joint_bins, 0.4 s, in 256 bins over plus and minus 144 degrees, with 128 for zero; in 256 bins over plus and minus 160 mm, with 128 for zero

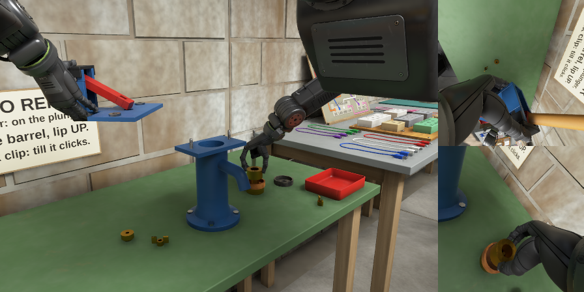R joints 70 38 -111 86 37 -27 56, 549 -142 75, 0 0 -100, 88 48 0, 40, tips 13 12 105, 20 65 106, 5 63 105, -9 35 47, -18 35 43. L joints 99 89 -110 109 119 -38 144, 517 334 349, 75 -66 -7, 12 3 99, 81, tips 13 10 103, 19 -95 102, 4 -94 105, -10 -96 100, -24 -82 89. Torso joints 800. Base. Camera -193 462 414, 81 -52 -27, -55 -84 -2

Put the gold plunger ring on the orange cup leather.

127 127 128 126 127 129 128 80 128 128 128 128 128 128 128 128 128 128 128 128 128 128 128 128 128 128 128 128 128 128 244 128 128 128 128 128 128 128 128 128 128 128 128 128 128 128 128 128 128 128
